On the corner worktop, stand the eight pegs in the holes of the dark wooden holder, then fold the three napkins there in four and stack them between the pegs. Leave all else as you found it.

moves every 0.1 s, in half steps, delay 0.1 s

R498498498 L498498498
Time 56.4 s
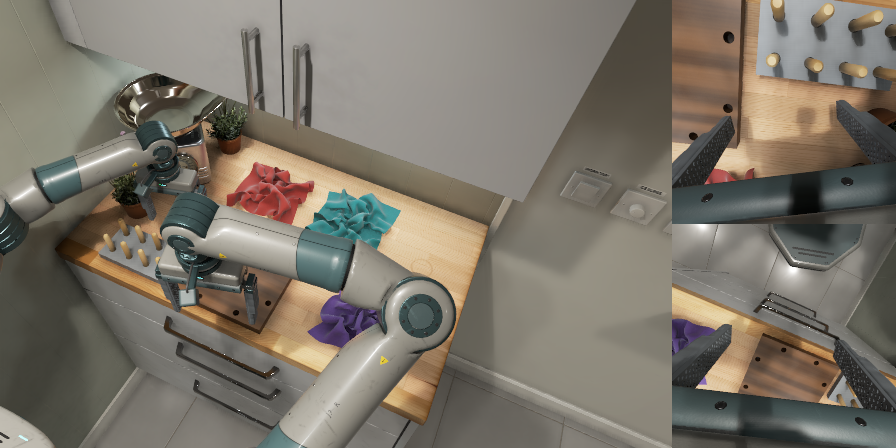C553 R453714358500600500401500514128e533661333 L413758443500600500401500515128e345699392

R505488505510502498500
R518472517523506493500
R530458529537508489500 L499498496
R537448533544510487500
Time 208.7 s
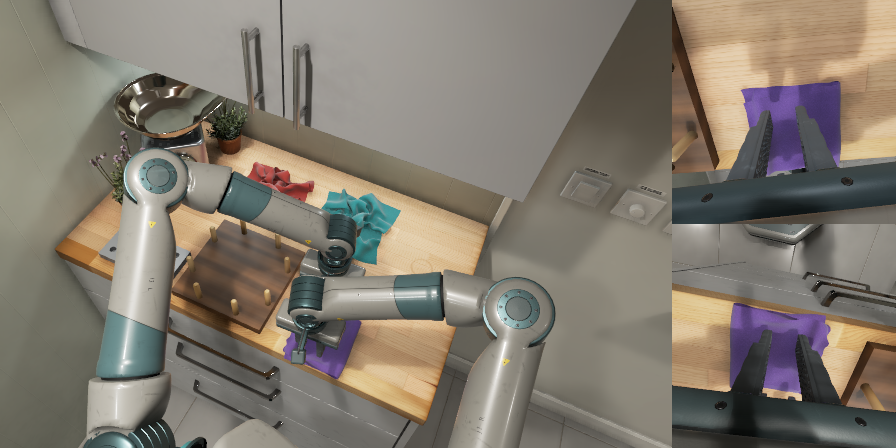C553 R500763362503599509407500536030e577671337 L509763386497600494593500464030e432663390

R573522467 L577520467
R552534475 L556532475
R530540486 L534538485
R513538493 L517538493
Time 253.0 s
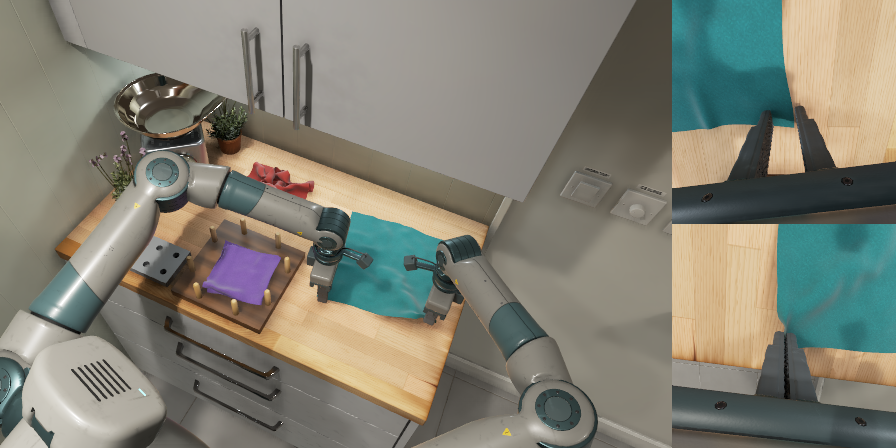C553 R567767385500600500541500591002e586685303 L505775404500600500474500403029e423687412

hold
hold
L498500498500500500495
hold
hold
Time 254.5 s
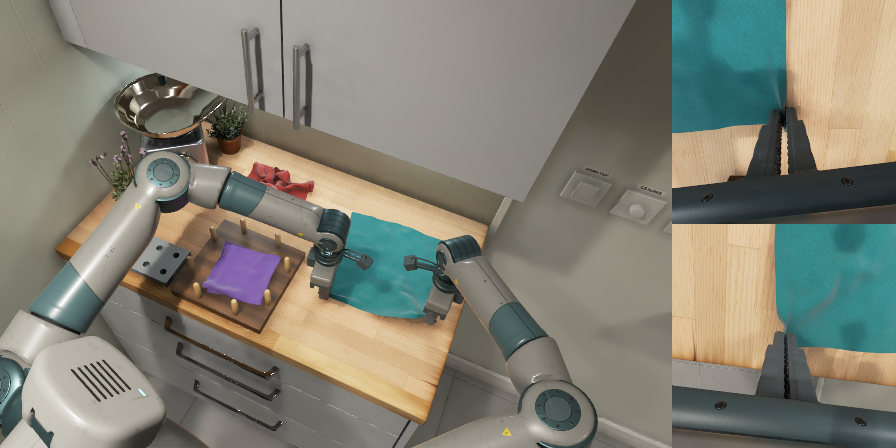C553 R567767385500600500541500591002e586685303 L506776404500600501474500403008e423687412

hold
hold
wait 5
R490494482 L492486489500502500500
R483490465 L486472478500504500500
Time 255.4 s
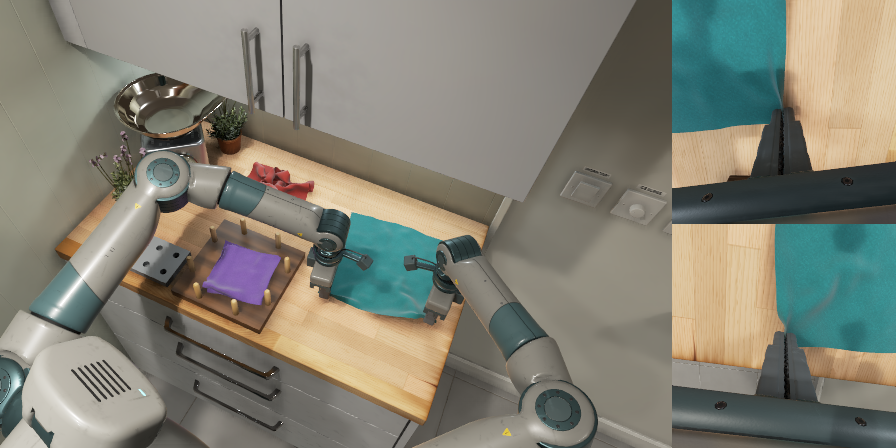C553 R567767385500600500541500591002e586685303 L505776404500600501474501403002e423687412

R475486446 L479454467500506500500
R469482437 L474446462500506500500
R466480433e511490451 L471444457500508500500
R464476432 L470446453
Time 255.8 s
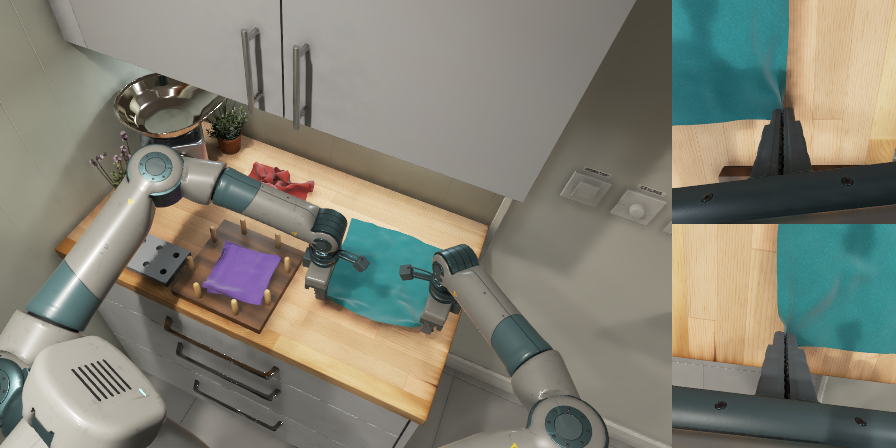C553 R563765377500600500541500591002e587684297 L503770399500600501471501404002e421683412

R461468426500500500500 L466446443498508500500
R458460421 L462446432498506500500
R457454415 L459446425498508500500
R457452415 L458446421500506500500
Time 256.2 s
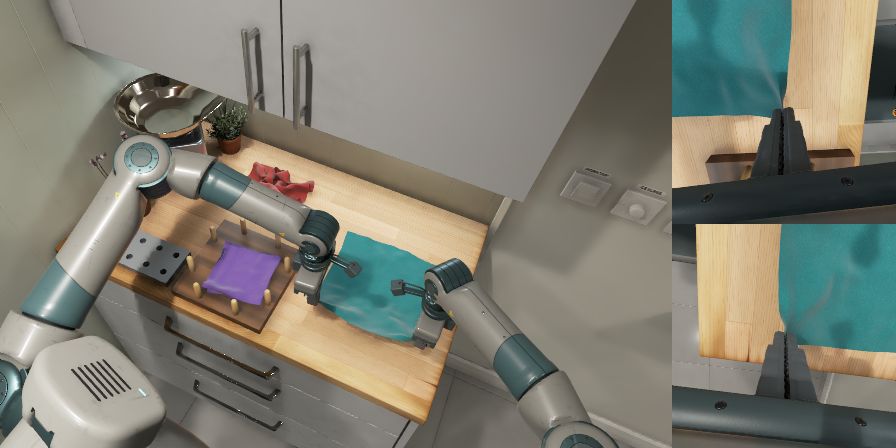C553 R557760366501600501541499591002e589683288 L498761391500600501468501405002e417676411

R457450415e505490440 L458448419500506500500
R455452415e501490445 L458448419500506500500
R457450415e501492445 L458450419498508500500
R455450415e500494447 L458450419
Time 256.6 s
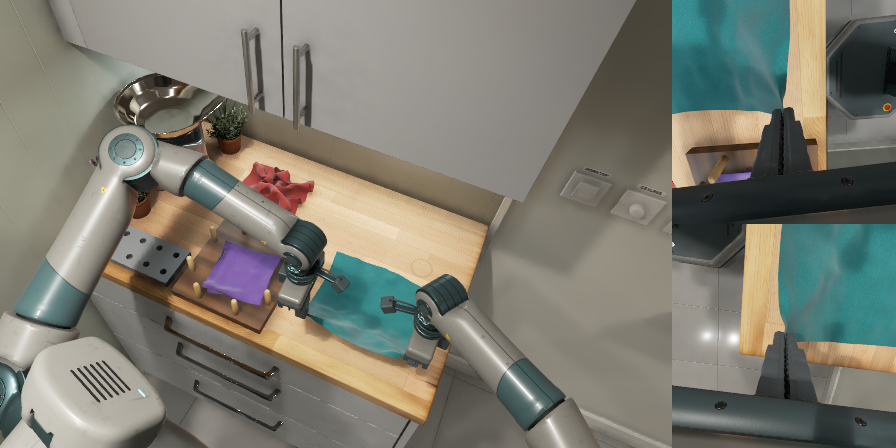C553 R551753352501600501540499591002e590681277 L491753378501600501464501407002e414669409

R457450417e500494447 L458450419498506502500
R458452419 L460452420500506502500
R464458430 L464458430500506502500
R468466443 L471466445500506500500e497468482
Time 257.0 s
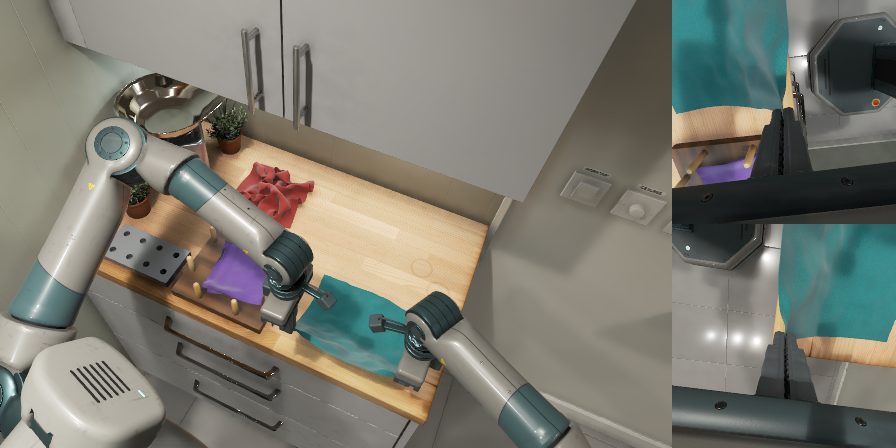C553 R545745339501600501541499591002e590681268 L485746365500600501461501408002e413662406

R479478463 L479478465
L488488482498502500500
hold
R497498496
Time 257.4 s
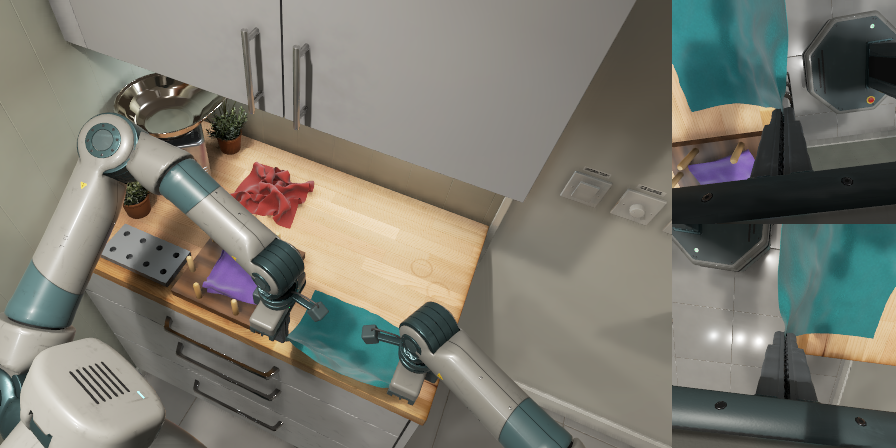C553 R542742334500600501541499591002e589680264 L482742360500600501459501409002e412657403

hold
hold
hold
hold
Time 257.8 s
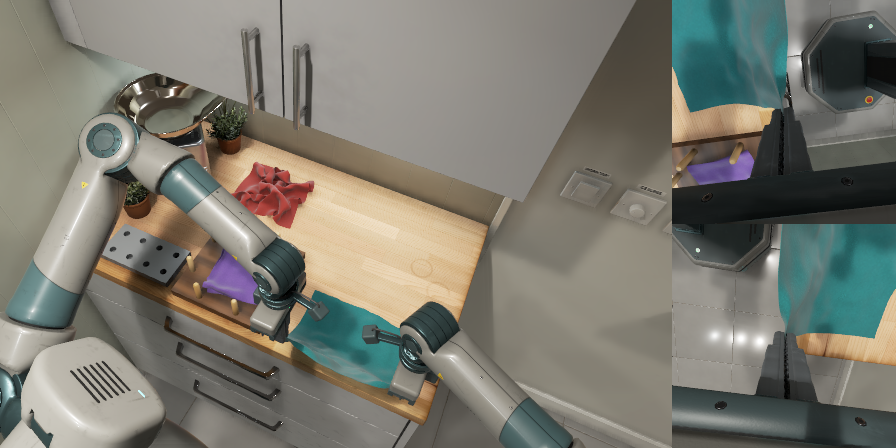C553 R542742333500600500541500591002e590680264 L482742360500600500459500409002e412657403

R505500517 L505500517
R513502534500502500500 L513502534500502500500
R522504551 L523504553
R526506560498504500500 L526506562500504498500
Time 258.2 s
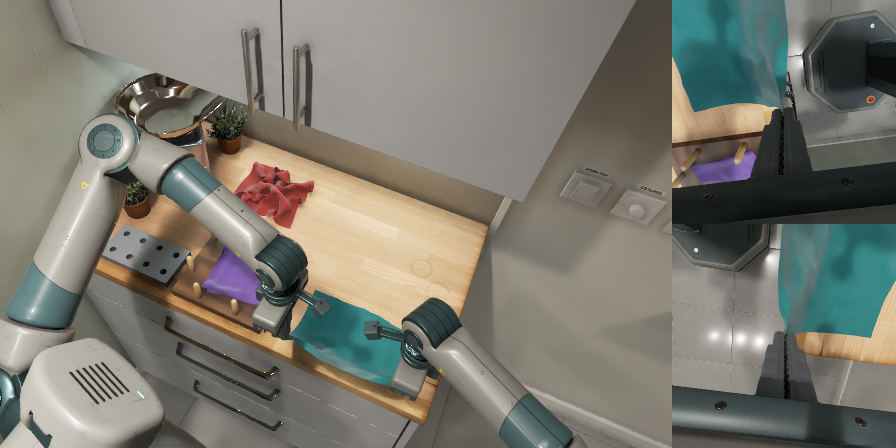C553 R543743336500600500541500591002e590680265 L484742362499600500459500409002e412658404

R526510562e497488545 L529508566
R526516560498502500500e495490548 L527512564500502498500
R523524553496502501500 L524522559496502501500
R519534547493502504500 L520532551493502504500
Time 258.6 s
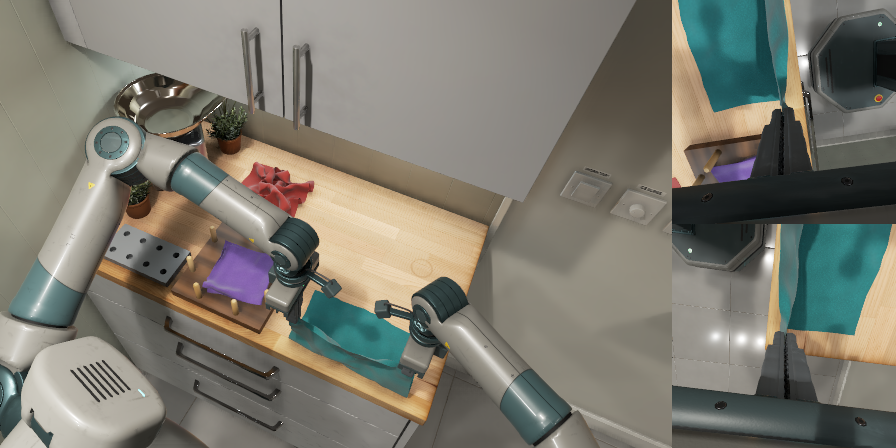C553 R547745346499600499542501591002e589679272 L489744373500600499458500409002e412662407

R516540542491500504500 L519540545491500504500
R516542542491500504500 L516542542491500504500
R514542540491500504500 L516544540491500504500
R514542540491500504500 L514544540491500504500
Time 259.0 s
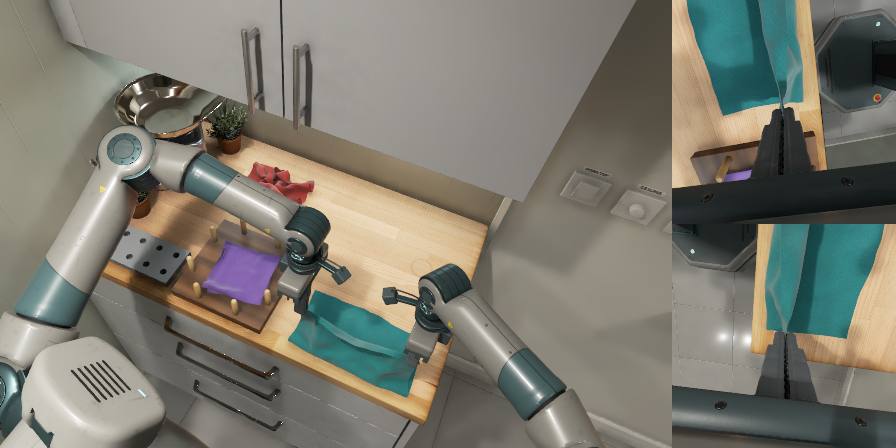C553 R551751353497600493542508590002e589679280 L492750380497600494458494410002e413670410

R514544538491500504500 L516544540491500504500
R516544540491500504500e493510556 L516544542491500504500
R516542540491500504500 L516544542491500504500
R516542540491500504500 L516544542489500504500
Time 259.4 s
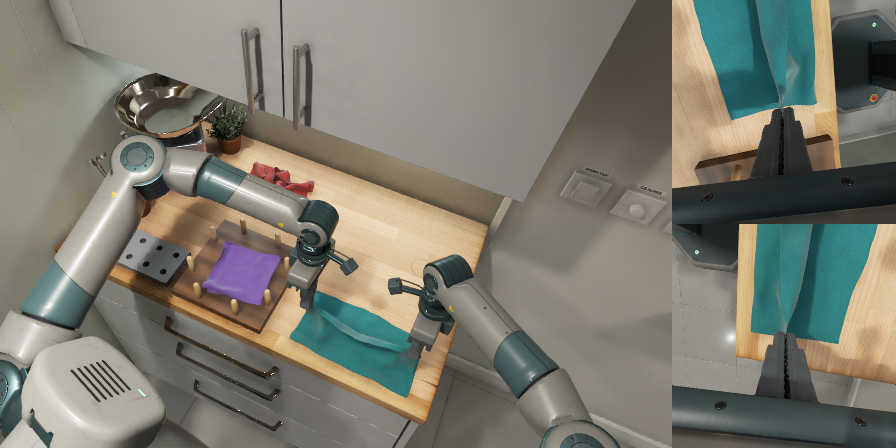C553 R553758359494599487542514590002e588681288 L495758387495599489458487410002e416678412

R514542540491500504500 L516544540489500504500e522548506
R516542540491500504500 L514544540491500504500
R516542540491500504500 L514544540491500504500
R516542540491500504500 L514544540491500504500
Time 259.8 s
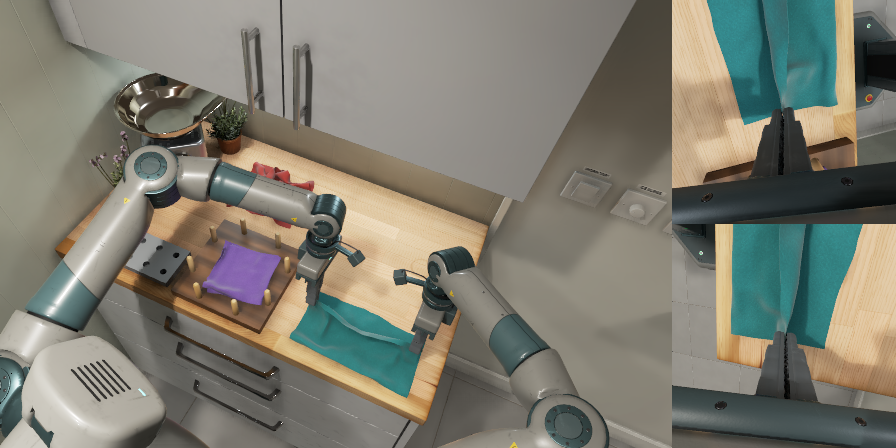C553 R556765366492598482542520589002e587683297 L498765393492598482458481411002e419685413

R513540536493500504500 L516542538491500504500
R512536532492500502500 L513536534492500502500
R507524523 L509524523494500501500
L502512512
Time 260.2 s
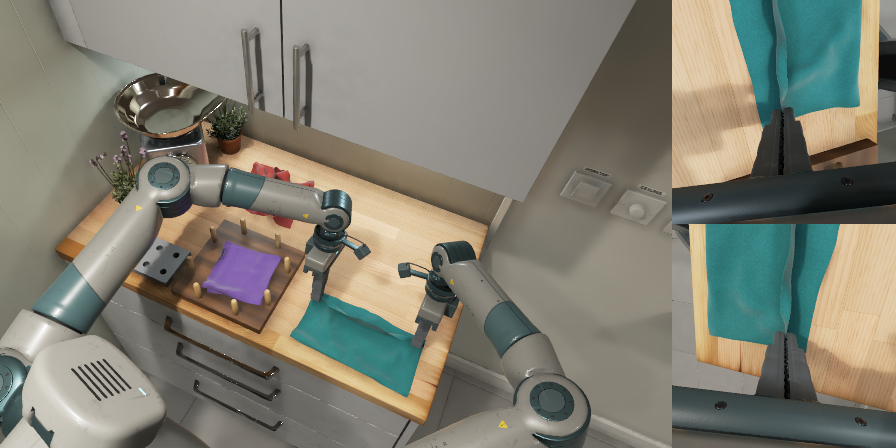C553 R559772372490597476541526587002e585687306 L501772400490597477459475412002e422693414

hold
hold
hold
hold
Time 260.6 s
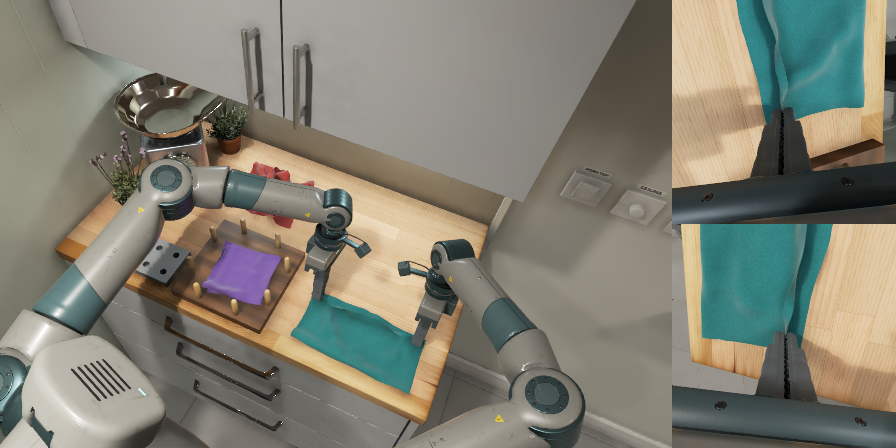C553 R559773373490597476541526587002e584688308 L501773401490597476459474413002e423695414

R498498498500500500518 L498498500500500500518
hold
hold
hold
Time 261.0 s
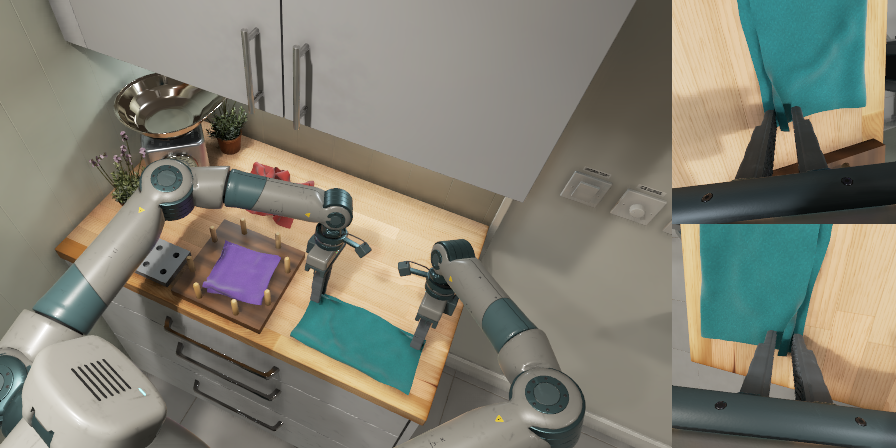C553 R559773373490597476541526587020e584688308 L501773401490597476459474413020e423695414

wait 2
R504498511509500496500 L502500512509500496500
R509500525519500492500 L509502525517500493500
R513500536522500489500 L513502534522500489500
R516500538522500489500 L516500538522500489500
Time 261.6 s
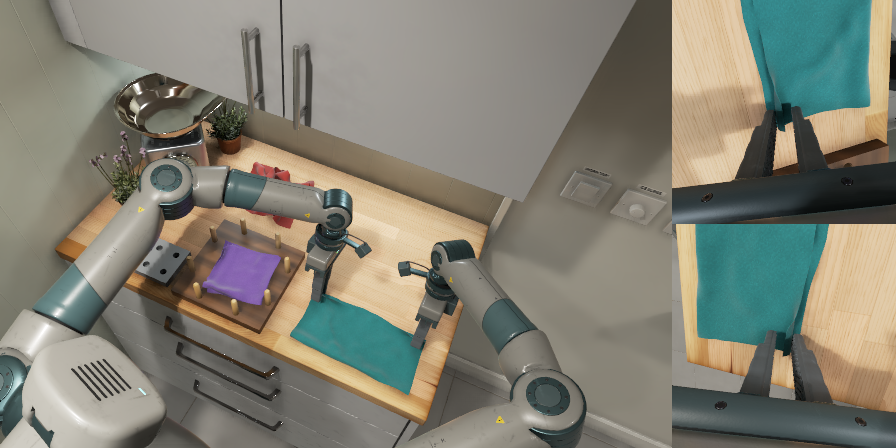C553 R560773374491597479542522588020e585688307 L502773402491597480458478412020e423694413

R516498538521500492500e500496498 L514498538520500490500
R513494536519500492505 L514494538519500492505
R510476529515500493500 L510476529517500493500
R506456519513500493505 L506458519515500493510
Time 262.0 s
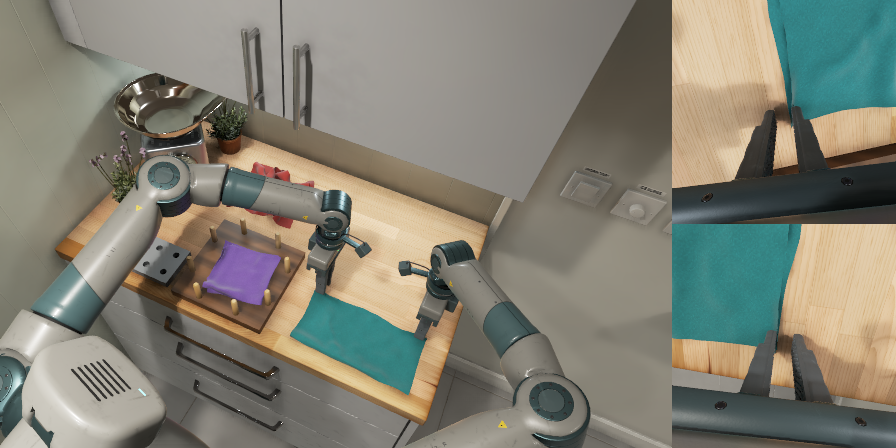C553 R563773381496599491542510590025e585687306 L505773408496600491458490410020e423692413

R502442512513500493500 L502442510513500493500
R499440506511500496500 L499442506511500496500
R498456502 L498456502
L498476500
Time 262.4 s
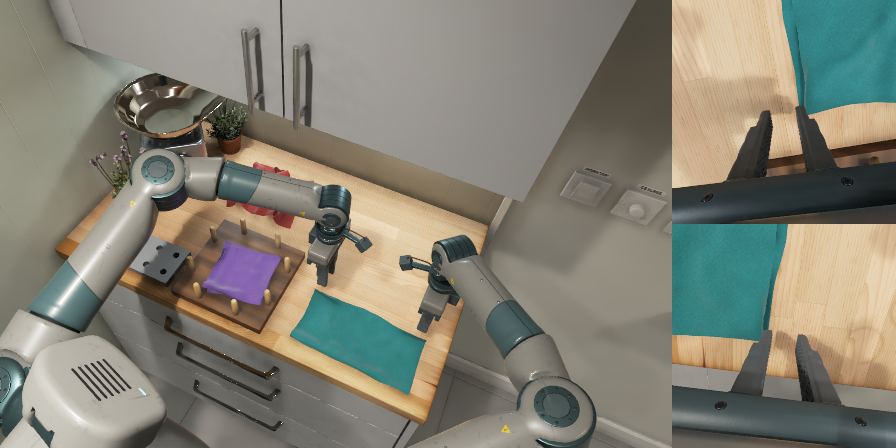C553 R564766383499600498543502590030e585684303 L506766411500600498457498410030e421686413

R500490500502500500500
hold
hold
hold
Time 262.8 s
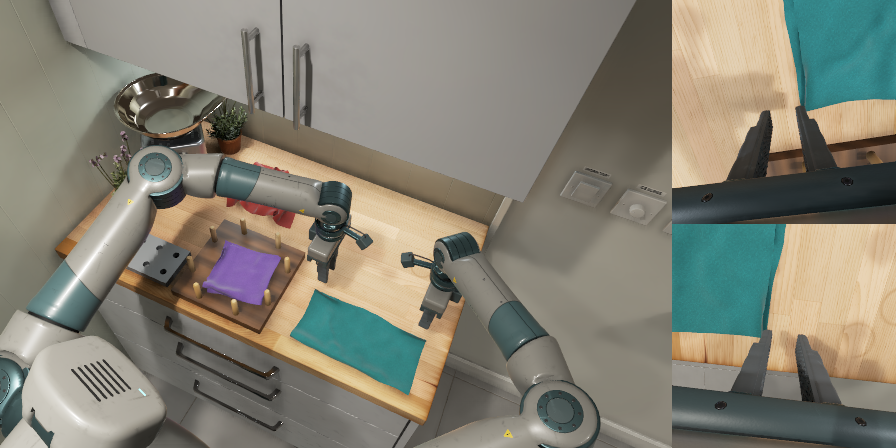C553 R564763384500600500543501590030e585683302 L506763411500600500457500410030e421684412

hold
R494498489500492500500 L497496496500492500500
R492496479500482500500 L499496494500482500500
R489494465500468498500 L498496492500470500500
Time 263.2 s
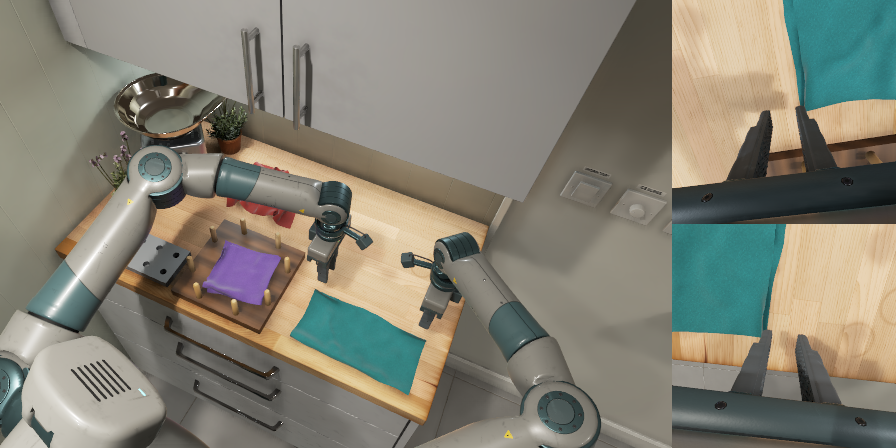C553 R564763383500600500542500591030e585683302 L506763411500600500458500409030e421684412

R488492458500460498500 L498496488500460500500e511488492
R484492452500454500500e508500470 L498496488498454502500
R484492450500452500500 L498496488498452502500
R484492448500452500500 L500494488498452502500
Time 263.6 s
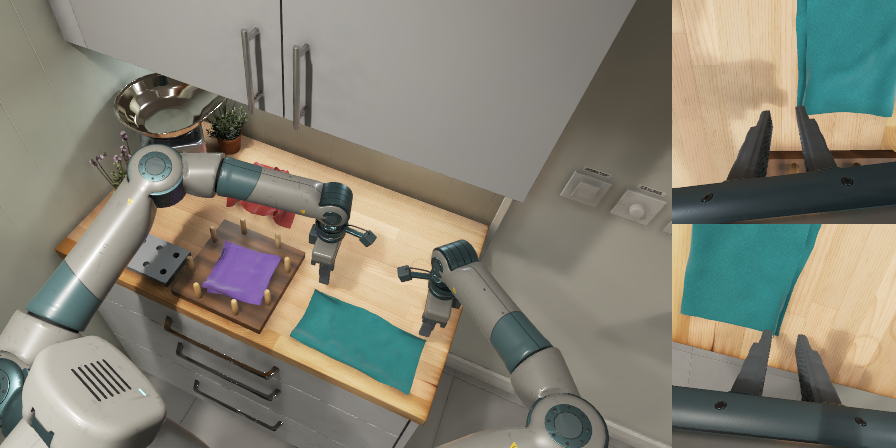C553 R563763378500600500524500597030e587683297 L506763410499600500476499403030e422682411

R486492448500452500500 L500496488498450502500
R484492448500452500500 L499496486498450502500
R484494448500452500500 L497496486498450502500
R482496449498452500500 L498494488500452502500
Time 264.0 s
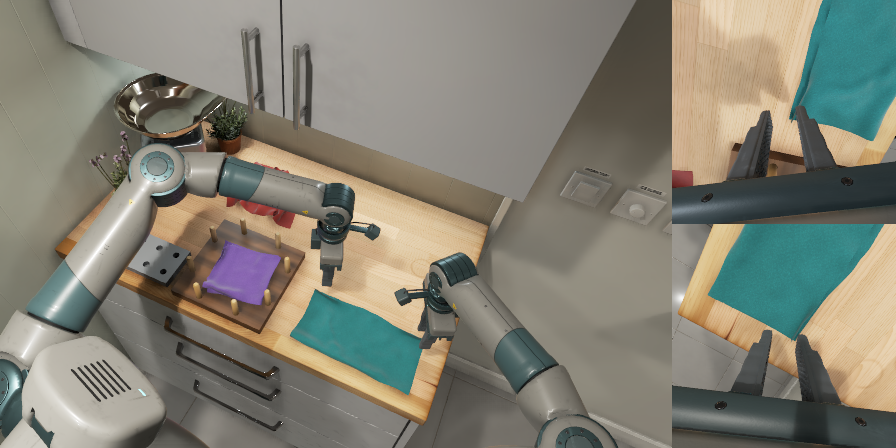C553 R561762370500600500498500600030e589684290 L506763408498600498503498400030e423680410

R482498451498452500500 L498494488500452502500
R481498457500452498500 L500494488498452502500
R482500463502452498500e504504477 L499496486498450502500
R484502469502452498500 L499496486498450502500
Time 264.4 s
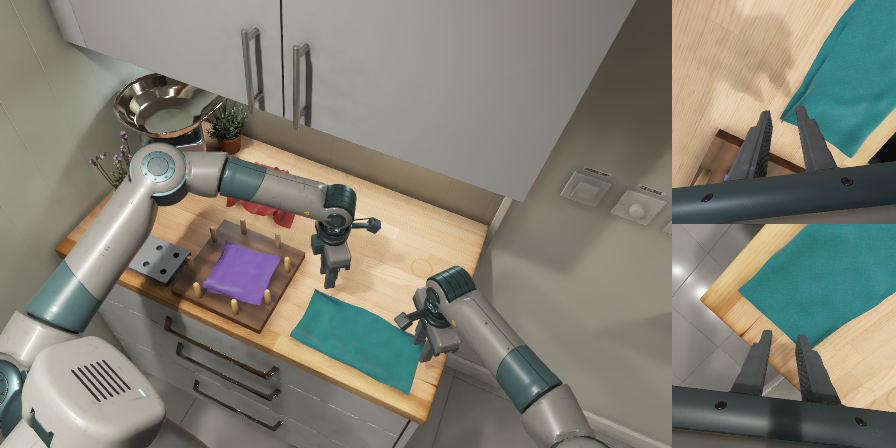C553 R558762362500600500471500596030e590686284 L506762406497600497529498404030e424678409

R486504470502452498500 L497496486498450502500
R484504472503452495500 L499496486498452502500
R484506472503452495500 L500496488498452502500
R482506473503452495500 L500496488500452502500
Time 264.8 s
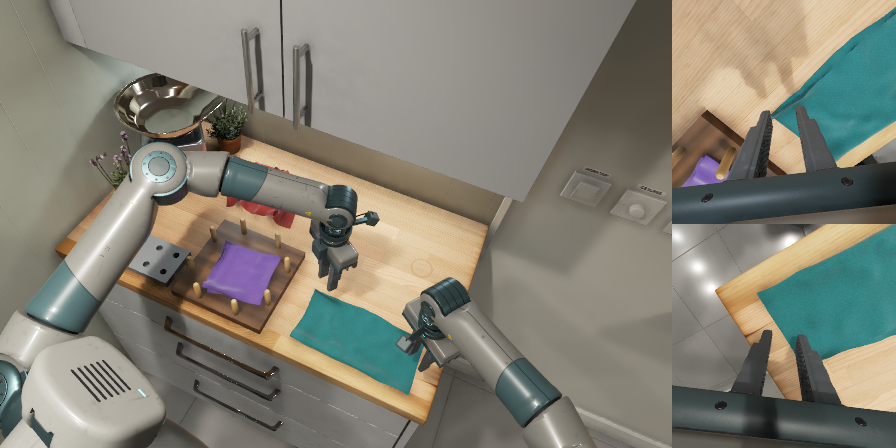C553 R556762357502600502447499585030e591687280 L507762404497600495554498416030e425677408

R482508473504452497500 L498494488500450502500
R482508473504450497500 L497494486500450502500
R482508473504450497500 L499494486498450502500
R482506473503452495500e502506479 L499496486498452502500
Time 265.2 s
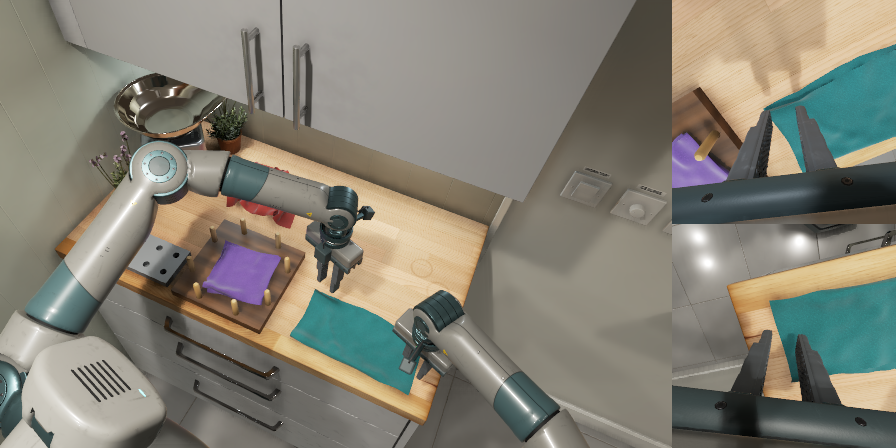C553 R554764353503600505427499568030e592689276 L507761403497600494575499433030e425675406

R483506475501454496500 L500496488498454502503
R483506477501458496500 L498496490498460502500
R486504480502464498500 L498496492498468502500
R489502486502476498500 L499496494500480500500
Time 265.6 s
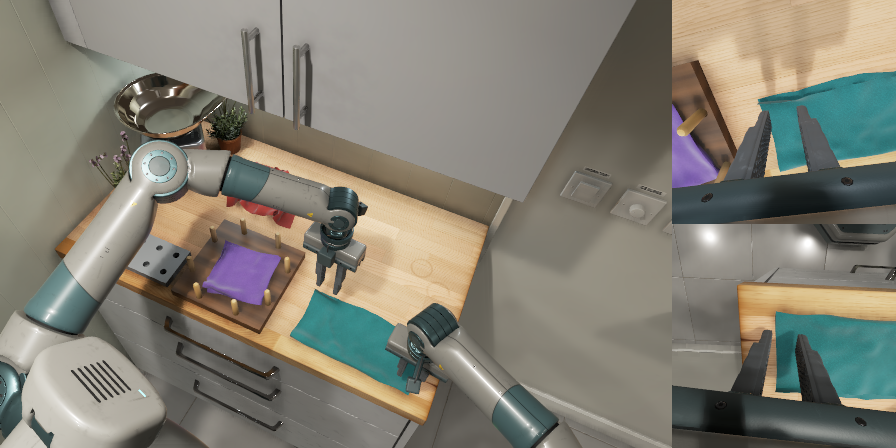C553 R551765349504600507412500547030e592691272 L507761401497600493589499455033e426673405

L499498496500490500500
L497498496
hold
hold
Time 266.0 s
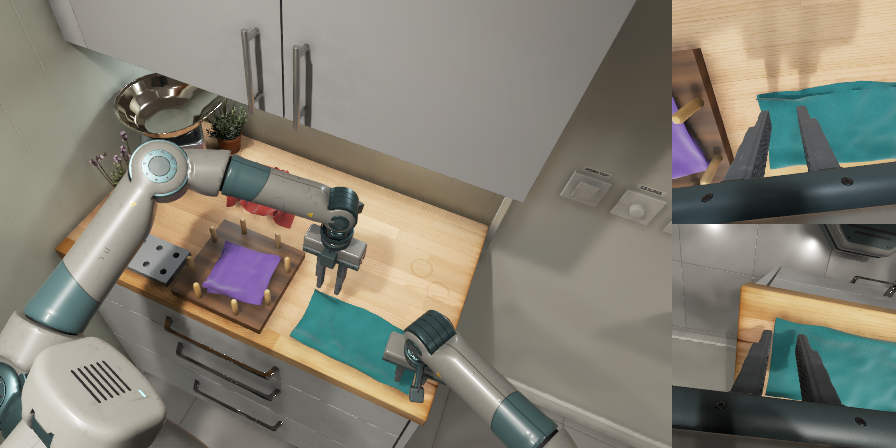C553 R550766348504600508407501537030e592691271 L507761400497600492593500463033e426672405

R498498498
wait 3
R496498501 B500499500
R492498502 B500498500
R490498502 B500497500
R488498502 B500495500
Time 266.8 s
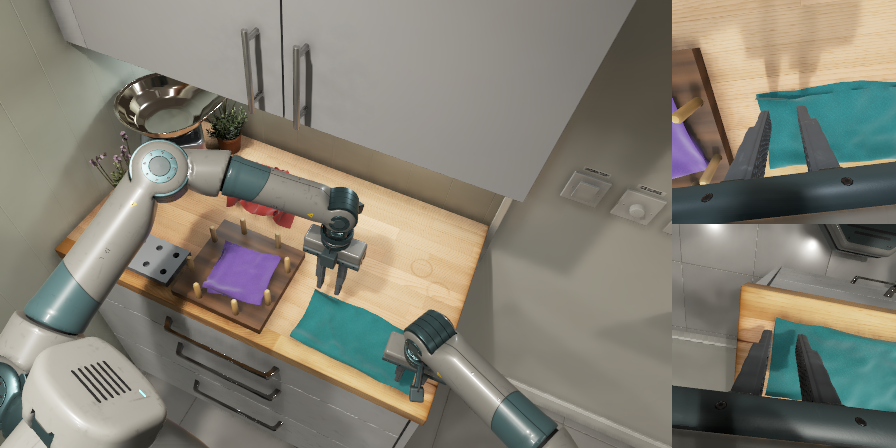C553 R551766348504600508407501537030e593691271 L508761400497600492593500463033e426672405

R485498505 B500494500
R483498505 B500493500
R479498508 B500492500
R475498509 B500491500
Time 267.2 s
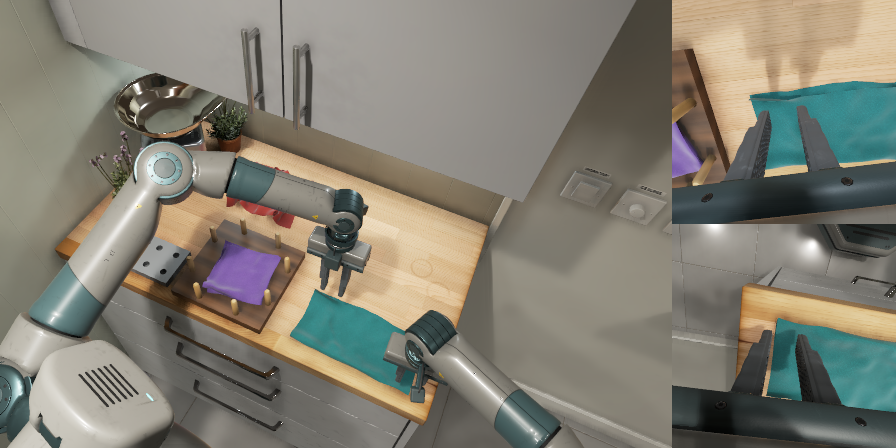C553 R551766348504600508407501537030e595691272 L510761399497600492593500463033e429672404

R473498509 B500490500
R471498510 B500489500
R470498512 B500488500
R468498512 B500487500
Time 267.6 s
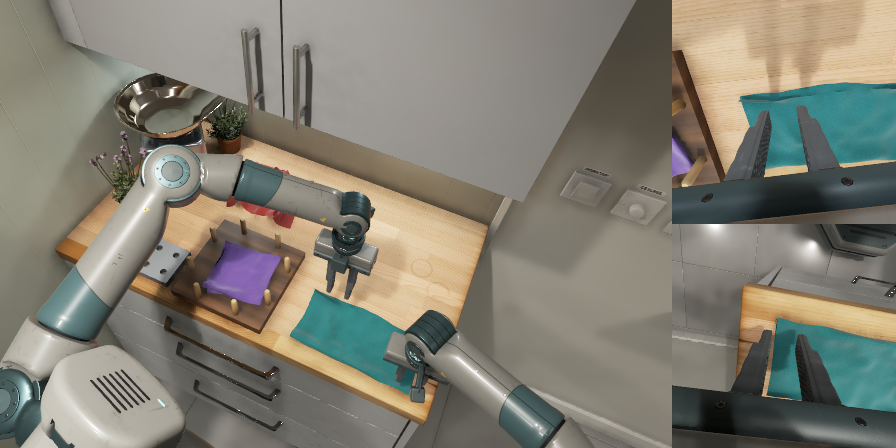C553 R551766348504600508407501537030e598689274 L514761397497600492593500463033e432672402

R466498513 B500486500
R462498514e492482540 B500486500
R462498514 B500485499
R458496516 B500484499
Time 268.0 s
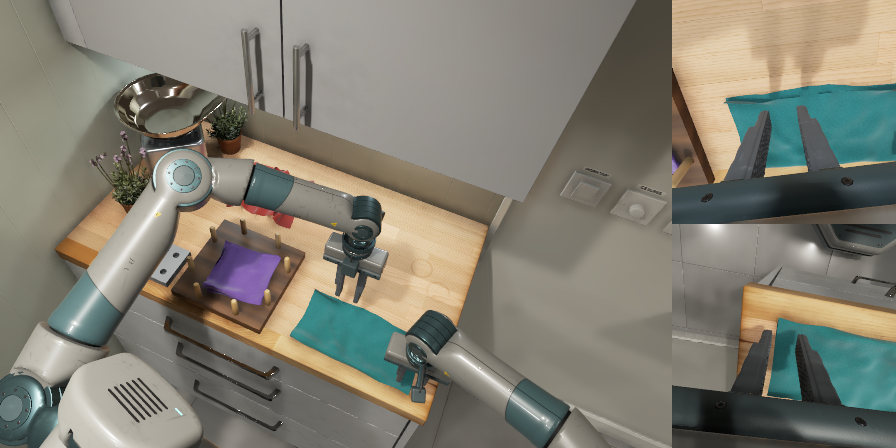C553 R551766348504600508407501537030e602688278 L519761395497600492593500463033e437672400

R458496516 B500483500
R458498516 B500483500
R456498517 B499483500
R454498517 B499483500
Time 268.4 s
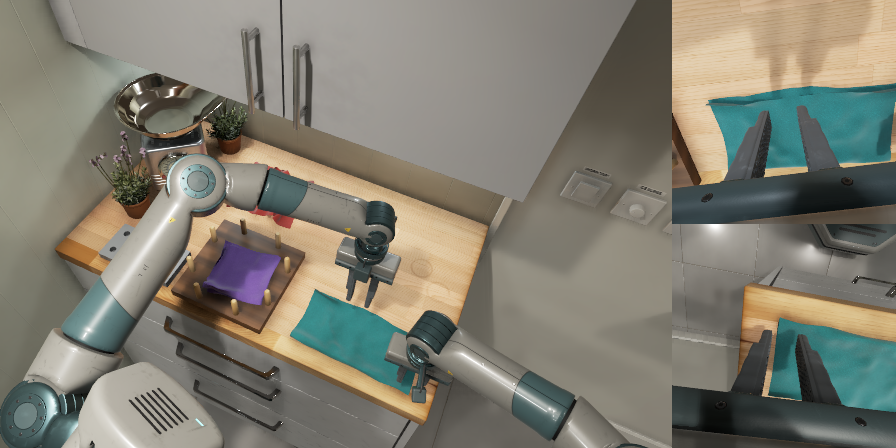C553 R552766347504600508407501537030e606685282 L526761392497600492593500462033e444672397

R454498517e483484550 B500483500
R454498517 B500482499
R455498519 B500482499
R455498519 B500482500
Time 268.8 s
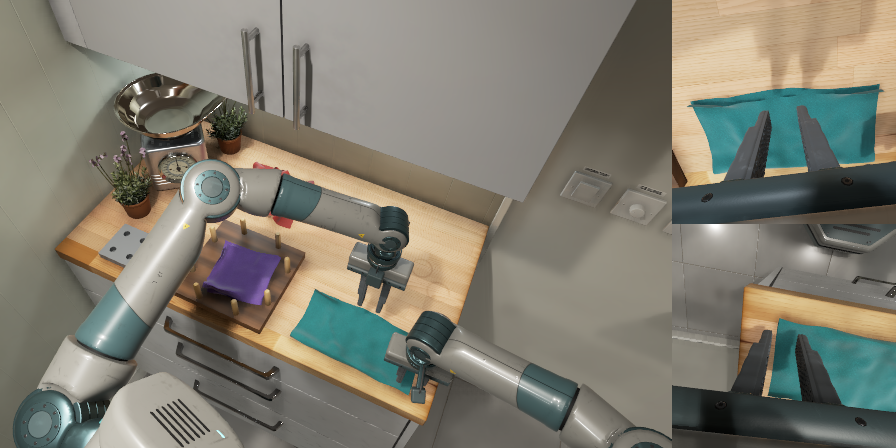C553 R552766347504600508407501538030e610682286 L532761389497600492593500462033e450672394

R453498519 B500482500
R453498519 B500482500
R454498517 B500482500
R456498517e476488545 B500482500
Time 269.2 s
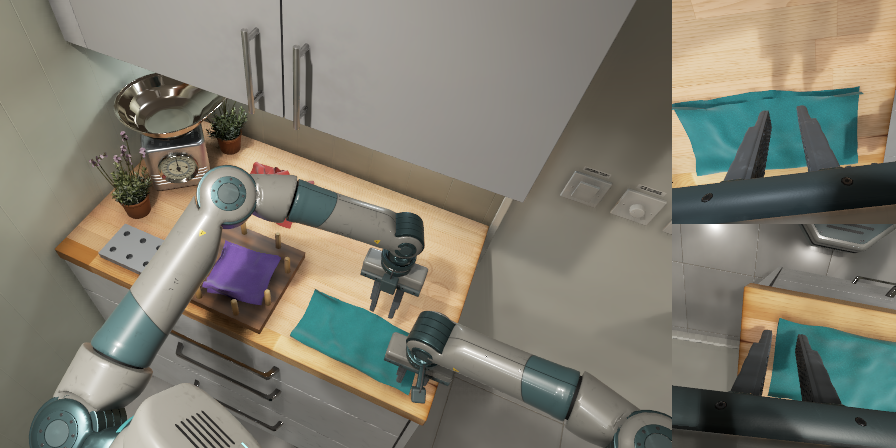C553 R551766347504600508407501537030e614680292 L539761386497600492593500462033e457672391

R457498519 Le506500497 B500483500
R456498517 B500484500
R456496517 B500484499
R458498516 B500484499
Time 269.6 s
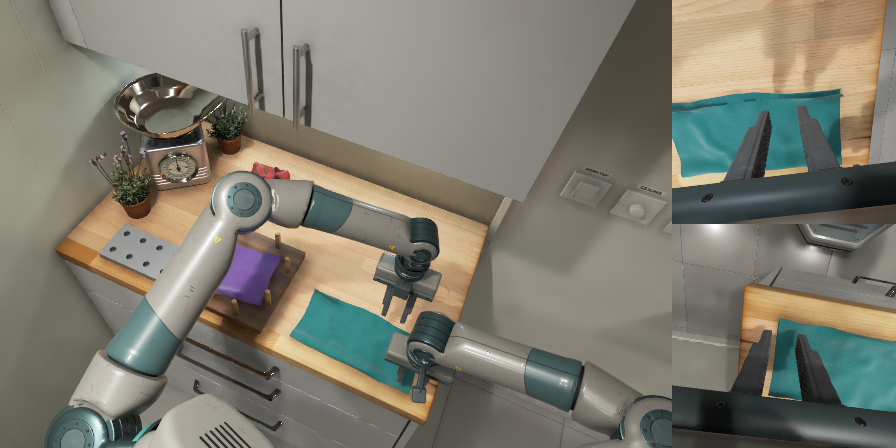C553 R551766348504600508407501538030e617678296 L546761383497600492593500462033e464672388

R462498516 B500485500
R464498513 B500486500
R464498513 B500487500
R466498513 B500488500
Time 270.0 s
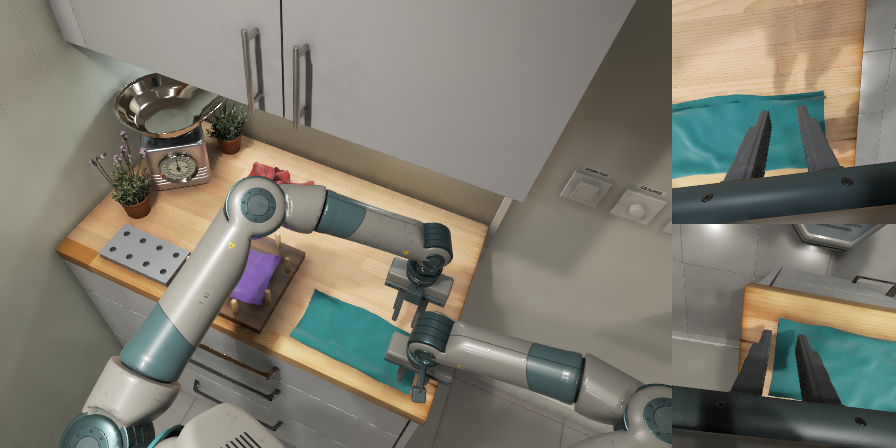C553 R552766347504600508407501538030e619677300 L551761380497600492593500462033e470671385

R468498512 B500488500
R470498512 B500489500
R473498509 B500490500
R475498507e484496522 B500492500
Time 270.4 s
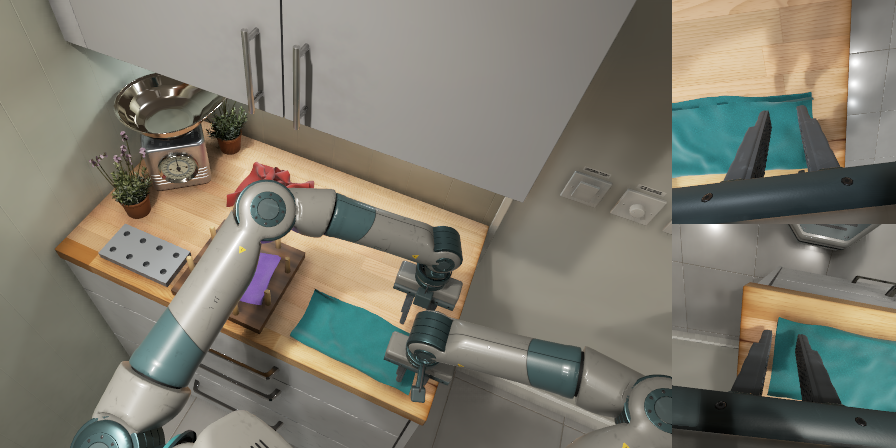C553 R551766348504600508407501538030e620676303 L556761378497600492593500462033e474671383

R477498507500498500500e487494517 B500493500
R481498506 B500494500
R485498505 B500495500
R489498504 B500496500
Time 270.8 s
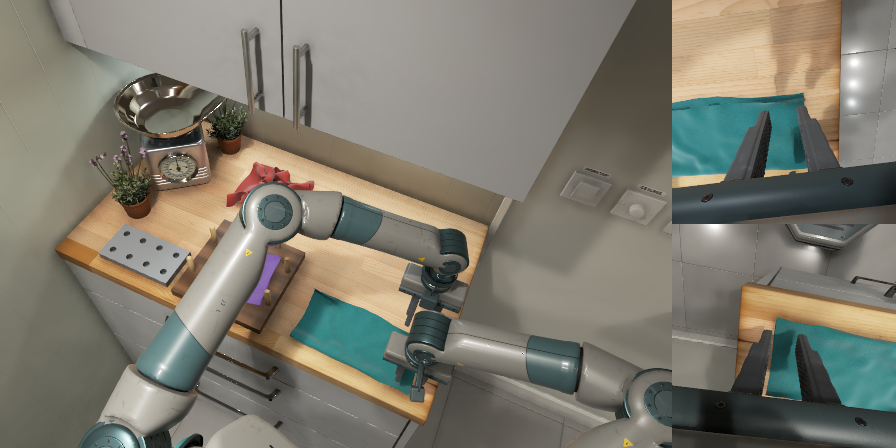C553 R551766348504600508407501537030e620675305 L558761377497600492593500462033e477671382

R490498502 B500497500
hold
R494498499
hold
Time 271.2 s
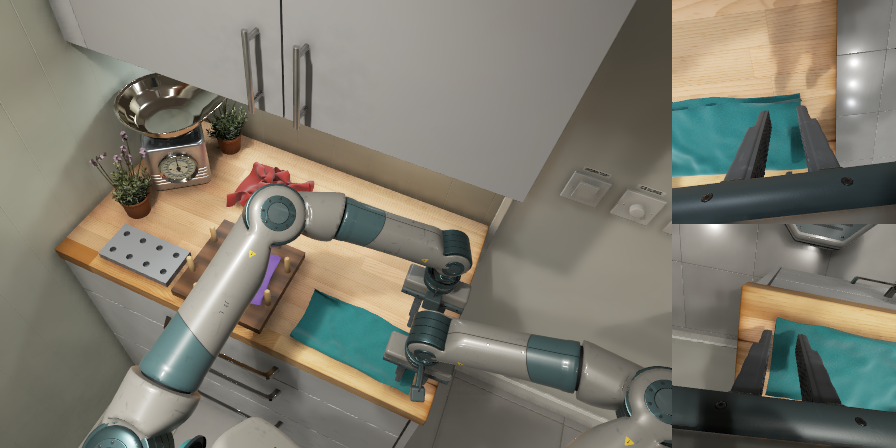C553 R551766348504600508407501537030e620675306 L559761377497600492593500462033e478671382

hold
hold
hold
R500510500500500502500 L500514490500500502500
R500522502503500506500 L503530483
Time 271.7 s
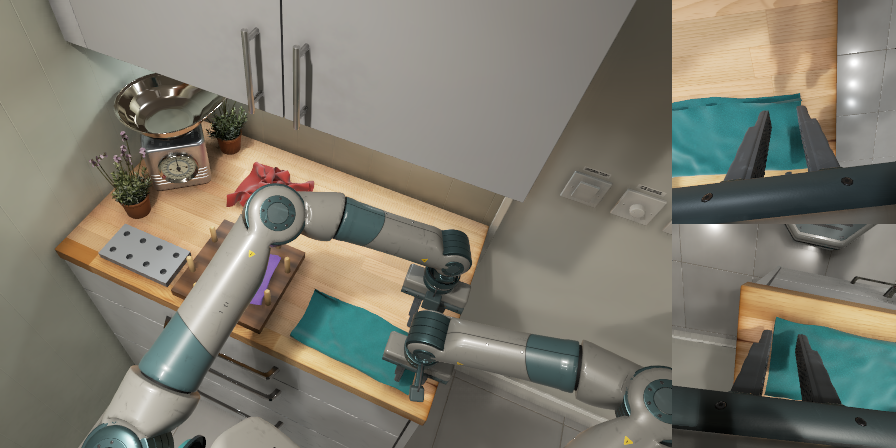C553 R550766348504600508407501537030e620675306 L559761377497600492593500462033e478671382

R502528502 L505544475501500504500
R502526502503500506500 L509550472503500506500
R500522500 L508544476
R498518500 L505534483
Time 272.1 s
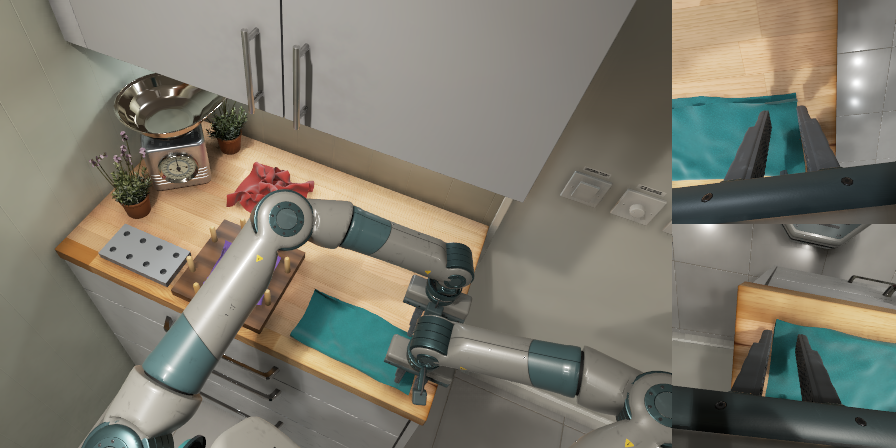C553 R551770348501600509407497537030e622679305 L560768373495600493593502462033e482674381

R498516498 L500526492
R498516498 L497522496500498500500
R498516498 L496520499
R498514500 L498518498
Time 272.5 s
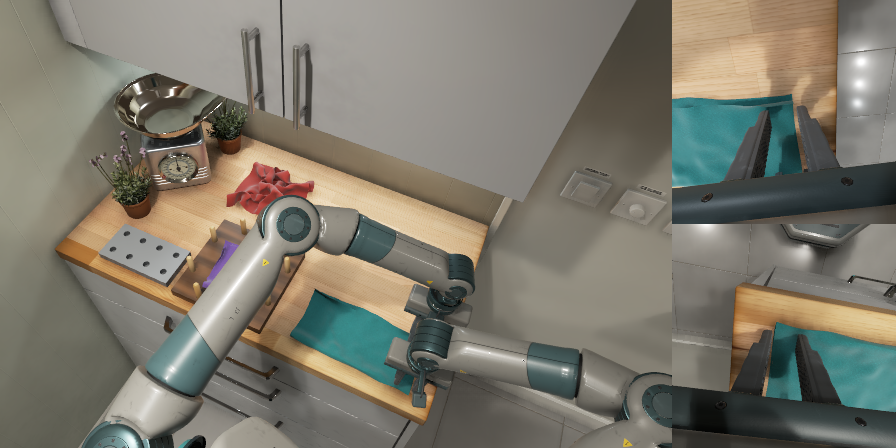C553 R551773348500600509407497537030e623681305 L561772372494600493593503463033e484676380

R498514498 L498516498500500500500
R498512498 L498516498
R498510498 L498512498
hold
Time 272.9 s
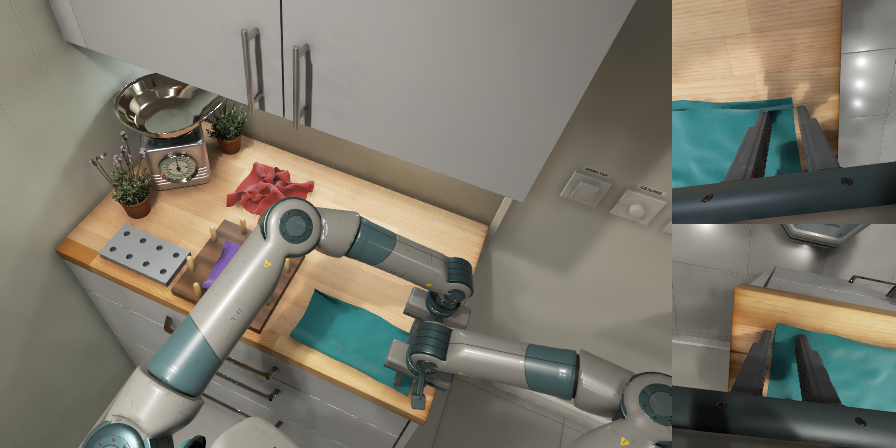C553 R551775348500600509407497537030e623683306 L561775372494600493593503463033e485678380

hold
hold
R498502498500500500496 L498500498500500500493
hold
R498502498500500500493 L498500498500500500492
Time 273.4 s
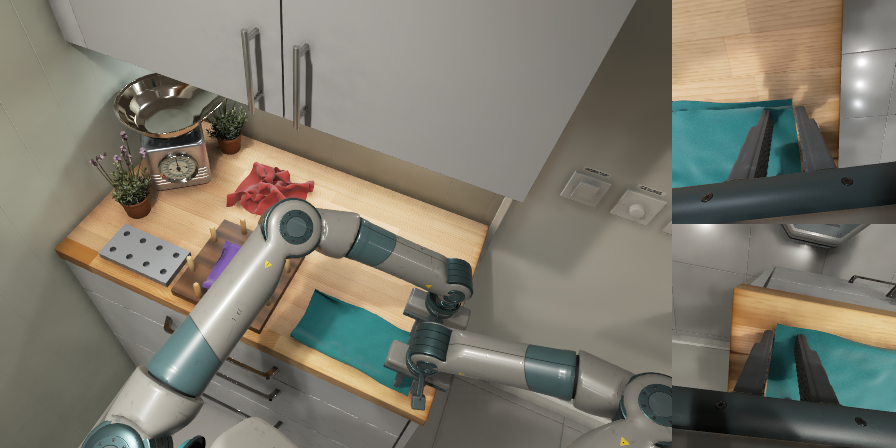C553 R551776348500600510407497537026e623683306 L561776372494600493593504463026e485679380

hold
R498502498500500500495 L498500498500500500496
hold
R498502498500500500495 L498500498500500500494
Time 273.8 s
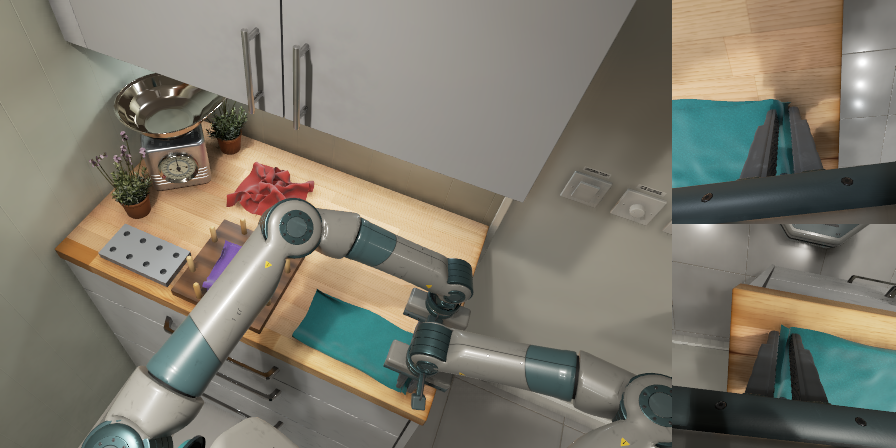C553 R551776348500600510407496537015e623683306 L561776372493600494593504463015e485679380

hold
hold
hold
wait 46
R500502498500500498495 L498502498500500498495
